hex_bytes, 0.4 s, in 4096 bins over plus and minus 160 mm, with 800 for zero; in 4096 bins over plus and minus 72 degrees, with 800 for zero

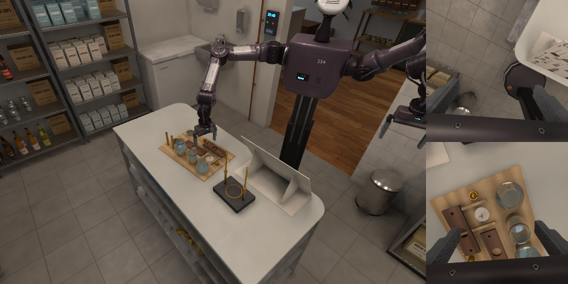R -45 878 1040, 0 100 0, -85 0 -52, 110. L 679 550 661, 0 100 0, -88 0 48, 110. Base. Camera 1087, 0 65 76, 100 0 0

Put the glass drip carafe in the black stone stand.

8247FD7FA8008008000008157D4815800800800000803804801
